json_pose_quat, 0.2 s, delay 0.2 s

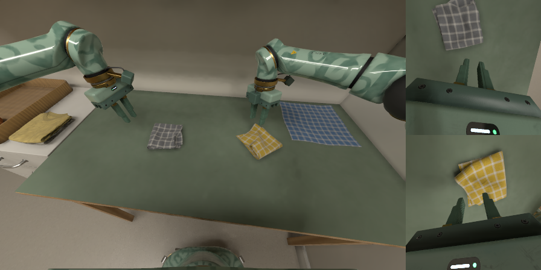R 580 -211 891, -17 -7 -98, -89 -41 19, 40. L 539 251 940, -4 -15 -99, -91 42 -3, 19. Base. Head 0 50. Camera 194 0 1253, 64 0 -77, 0 -100 0
{"right": {"position": [0.580, -0.211, 0.891], "rotation": [0.077, 0.839, -0.535, -0.052], "gripper": 0.040}, "left": {"position": [0.539, 0.251, 0.940], "rotation": [0.058, 0.534, -0.842, 0.053], "gripper": 0.019}, "base": [0.000, 0.000, 0.000], "head": [0.000, 0.874]}

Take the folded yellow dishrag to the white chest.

{"right": {"position": [0.575, -0.213, 0.899], "rotation": [0.058, 0.841, -0.536, -0.042]}, "left": {"position": [0.538, 0.251, 0.940], "rotation": [0.058, 0.534, -0.842, 0.052]}, "base": [0.000, 0.000, 0.001]}
